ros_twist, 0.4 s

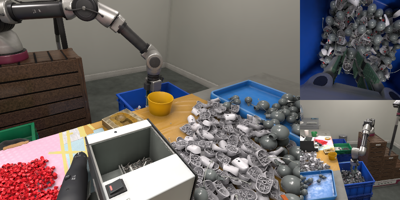R 669 533 638, 0 0 -100, 100 3 0, 28. Camera 1377 51 1131, -73 48 -48, 53 84 3

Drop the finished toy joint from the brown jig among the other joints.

twist: {linear: {x: 0.000, y: 0.000, z: -0.012}, angular: {x: -0.01, y: 0.01, z: 0.03}}
gripper: {position: 0.050}
